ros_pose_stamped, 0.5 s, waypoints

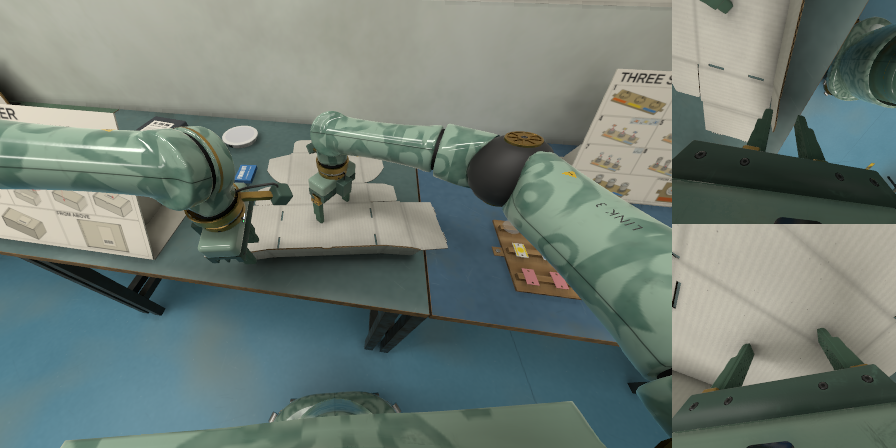R 582 -21 15, 0 0 -100, 70 -71 0, 89. L 409 139 105, 13 -1 -99, -99 0 -13, 32. Base. Camera 180 -4 469, 60 -4 -80, -6 -100 0
right_pose: {position: {x: 0.5816, y: -0.0213, z: 0.0149}, orientation: {x: 0.925, y: 0.380, z: -0.002, w: 0.001}}
right_gripper: {position: 0.0895}
left_pose: {position: {x: 0.4092, y: 0.1395, z: 0.1054}, orientation: {x: -0.704, y: 0.707, z: -0.046, w: 0.042}}
left_gripper: {position: 0.0319}
base: {forward: 0.0000, left: 0.0000, turn_left: 0.000}

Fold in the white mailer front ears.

right_pose: {position: {x: 0.5818, y: -0.0215, z: 0.0073}, orientation: {x: 0.925, y: 0.381, z: -0.003, w: 0.005}}
right_gripper: {position: 0.0898}
left_pose: {position: {x: 0.3910, y: 0.1550, z: 0.0500}, orientation: {x: -0.705, y: 0.708, z: -0.027, w: 0.025}}
left_gripper: {position: 0.0134}
base: {forward: -0.0001, left: -0.0001, turn_left: 0.000}
